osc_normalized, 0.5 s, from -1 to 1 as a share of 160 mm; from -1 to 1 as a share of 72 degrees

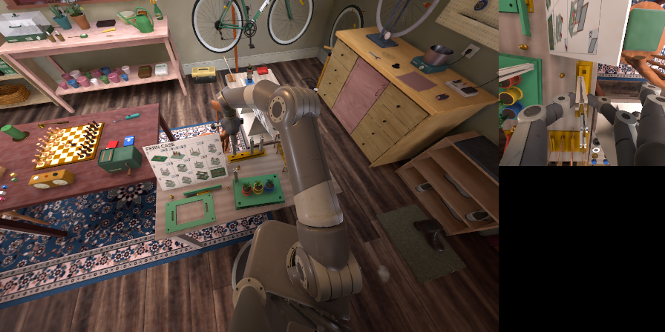R 584 442 206, 2 1 -100, 86 50 2, 12, tips 0 -20 175, 30 103 173, 0 16 177, -30 107 170. Base. Head 16 58. Camera 6 177 946, 50 14 -85, 28 -96 0

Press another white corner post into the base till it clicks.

[-0.164, -0.679, 0.076, 0.001, 0.004, -0.031, 1.00, 0.000, 0.000, 0.000, 0.000, -0.039, 0.017, 0.000, 0.000, 0.000, 0.000, -0.041, 0.021, 0.000, 0.000, 0.000, 0.000, 0.000]
